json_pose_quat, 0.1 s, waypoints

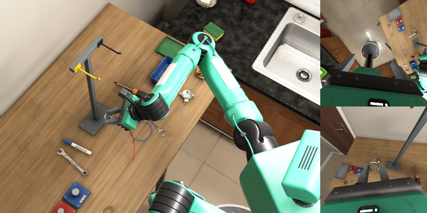R 507 -489 419, 64 -37 -67, -50 -87 1, 30. L 502 -7 739, 0 0 -100, 0 -100 0, 110. Camera 650 188 1781, -21 -43 -88, -94 33 6
{"right": {"position": [0.507, -0.489, 0.419], "rotation": [0.109, 0.885, -0.232, 0.389], "gripper": 0.030}, "left": {"position": [0.502, -0.007, 0.739], "rotation": [0.001, -1.000, 0.000, 0.001], "gripper": 0.110}}

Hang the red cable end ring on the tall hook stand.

{"right": {"position": [0.499, -0.503, 0.471], "rotation": [0.123, 0.849, -0.272, 0.436], "gripper": 0.016}}
